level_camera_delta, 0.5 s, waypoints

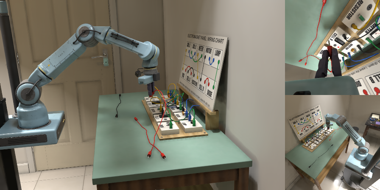R 27 342 1364, 3 100 -1, 58 -1 82, 11. Base. Camera 1304, -1 25 97, 100 6 0

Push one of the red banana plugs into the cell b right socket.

R517522470483450458489
